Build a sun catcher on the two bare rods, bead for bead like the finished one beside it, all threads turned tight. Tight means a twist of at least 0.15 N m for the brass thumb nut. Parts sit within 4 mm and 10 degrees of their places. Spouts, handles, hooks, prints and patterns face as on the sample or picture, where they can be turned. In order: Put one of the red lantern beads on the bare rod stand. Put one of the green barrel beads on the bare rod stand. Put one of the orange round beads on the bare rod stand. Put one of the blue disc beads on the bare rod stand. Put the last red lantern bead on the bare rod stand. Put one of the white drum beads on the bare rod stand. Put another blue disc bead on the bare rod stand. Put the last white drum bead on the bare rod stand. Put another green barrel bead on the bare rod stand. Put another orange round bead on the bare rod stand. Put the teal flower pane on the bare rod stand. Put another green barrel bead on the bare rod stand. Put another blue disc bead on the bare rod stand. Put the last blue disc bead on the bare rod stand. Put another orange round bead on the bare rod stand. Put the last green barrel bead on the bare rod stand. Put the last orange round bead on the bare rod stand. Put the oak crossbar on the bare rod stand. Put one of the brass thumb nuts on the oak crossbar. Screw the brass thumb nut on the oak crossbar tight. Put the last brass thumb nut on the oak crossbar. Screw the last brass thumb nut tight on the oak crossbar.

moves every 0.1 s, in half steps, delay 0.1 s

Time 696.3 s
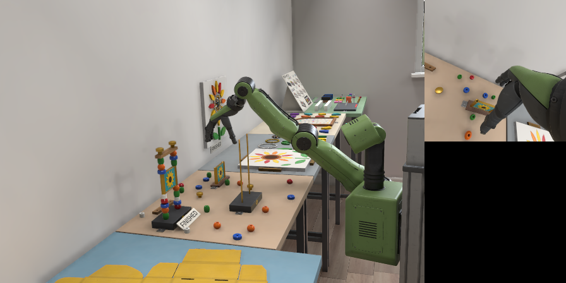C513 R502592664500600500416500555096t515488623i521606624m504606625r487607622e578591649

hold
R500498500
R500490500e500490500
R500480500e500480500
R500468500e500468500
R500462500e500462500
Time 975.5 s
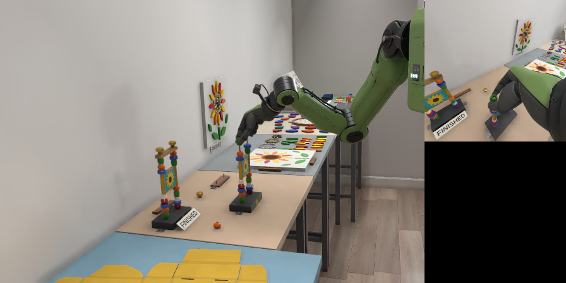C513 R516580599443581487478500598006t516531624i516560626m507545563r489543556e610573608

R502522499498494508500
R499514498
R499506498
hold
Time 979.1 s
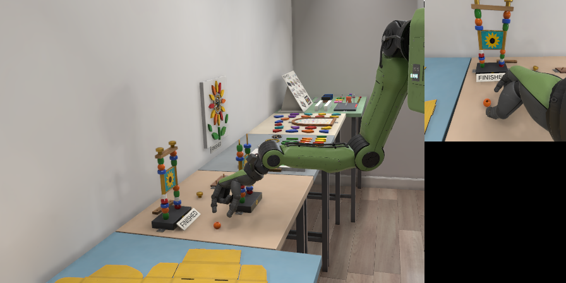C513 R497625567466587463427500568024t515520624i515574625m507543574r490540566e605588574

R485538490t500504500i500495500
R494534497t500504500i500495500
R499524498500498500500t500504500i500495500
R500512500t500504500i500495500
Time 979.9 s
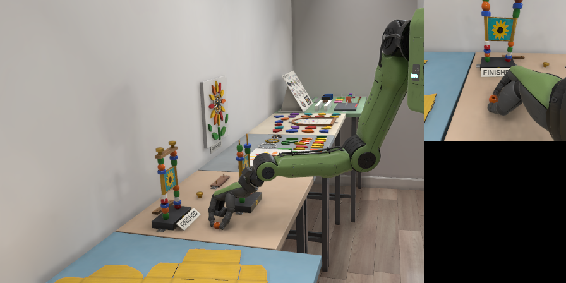C513 R494633565467587462425500566010t515528625i515563626m507543574r490540566e603587572

Rt500507498i501493498m500500498r500500498
Rt501509497i502491497m500500497r500500497
Rt501510497i502490497m500500497
Rm500500497r500500497
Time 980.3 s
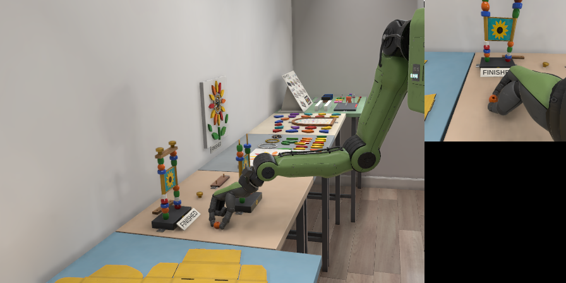C513 R494633565467587463425500566009t515529624i516562625m507544571r490540563e603587572

Rm500500497r500500497
Rm500500497
Rt501509498m500500497r500500497
R500498500
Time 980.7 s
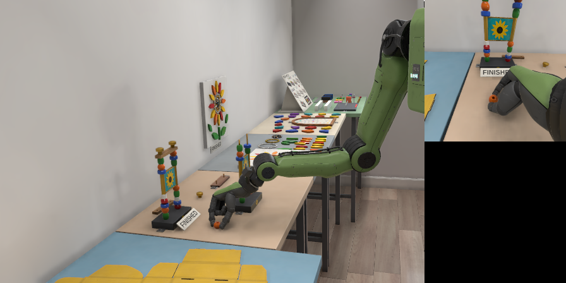C513 R494633565467587463425500566009t515529624i516562625m507544568r490540560e603587572

R500484500m500500497r500501497
R499466498500502500500
R498442497i501491498m500500497r500501498
R496424493500502500500
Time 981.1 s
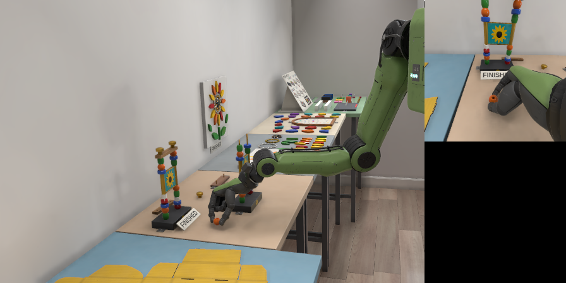C513 R494626565467587463425500567009t515529624i516562625m507544565r490542557e603587573

R492408486
R488402479500498500500m500501499r500502499
R486398471502496499500
R486398467502494499500
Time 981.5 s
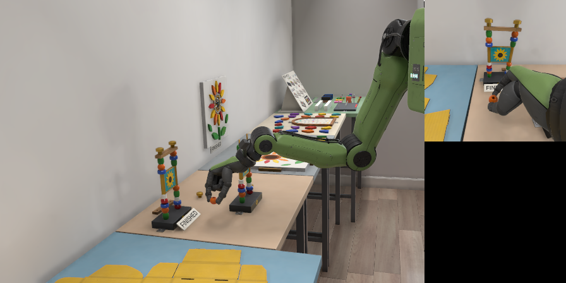C513 R492607561467587463425500566009t515529624i516562626m507545563r490543556e598586572

R485398465500494500500
R486400467500494500500
R486398467500494500500
R486398467500494500500
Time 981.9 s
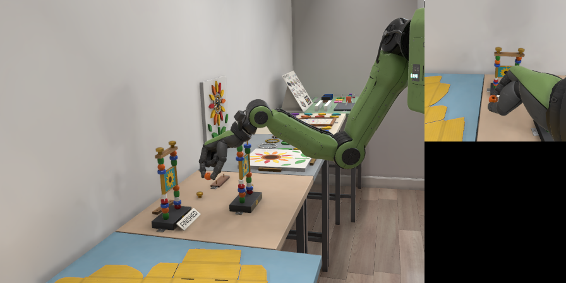C513 R489586555469587462422499563009t515529624i516562626m507545563r490544555e588582567

R486400467500494500500
R489404467500492500500
R491414471500494500500
R492426477498494501500
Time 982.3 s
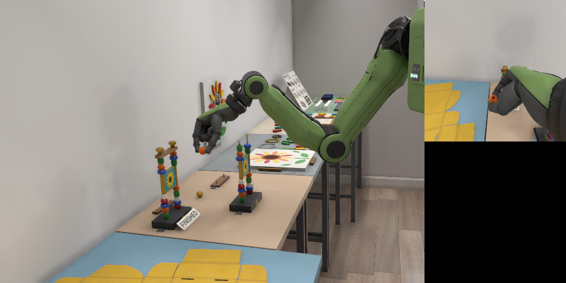C513 R487565548471587460419500559009t515529624i516562626m507545563r490544555e576575562

R495446482
R496464489
R499484494499498498500
hold
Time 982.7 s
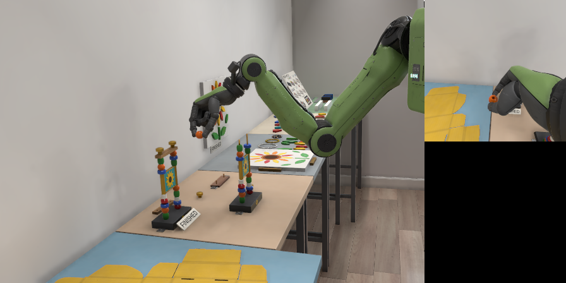C513 R486558546471587459418500558009t515529624i516562626m507545563r490544555e571571560

hold
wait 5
B500500496
B500500486
R500500500 B500500470
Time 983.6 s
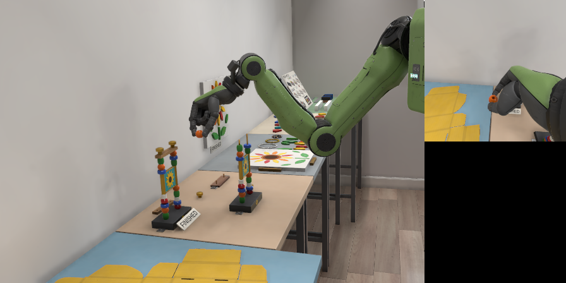C513 R486558548471587460419500559009t515529624i516562626m507545563r490544555e571571560

R499500503500500500500 B500500454
R500500504t502509498i501491497 B500500441
R502500503 B500500431
B500500425
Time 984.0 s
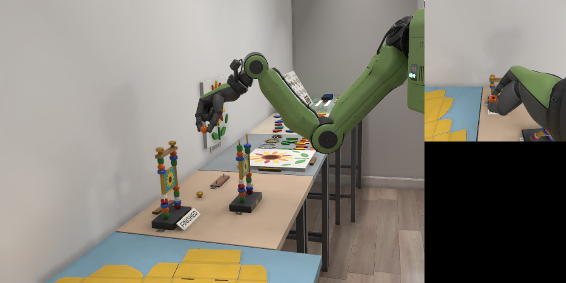C513 R493558573465587465429500571010t516529624i516561625m507545563r490544555e579571572

B500500424
B500500427
B500500432
B500500441
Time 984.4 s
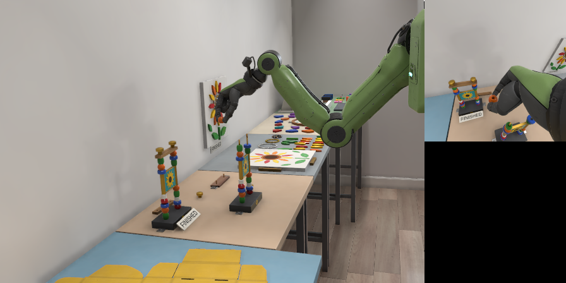C513 R507558601459587472443500582010t516529624i516561625m507545563r490544555e592571586

B500500453
B500500469
B500500485
R496500497
